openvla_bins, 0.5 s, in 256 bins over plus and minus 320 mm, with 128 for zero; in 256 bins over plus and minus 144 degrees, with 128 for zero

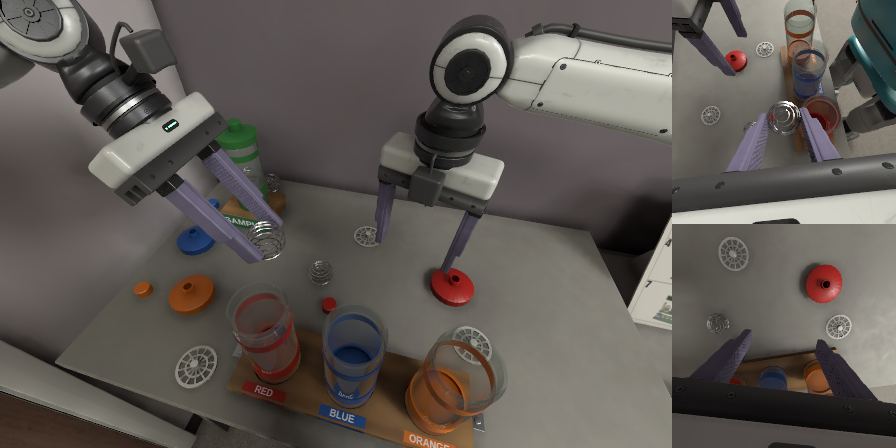R 119 36 437, 0 70 71, 84 39 -38, 96. L -95 15 358, 55 69 48, -27 69 -68, 47. Base. Head 3 45. Camera 513, 0 -70 -71

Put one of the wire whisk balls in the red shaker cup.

128 128 128 128 128 128 191 125 152 120 128 146 146 72 128 128 128 128 128
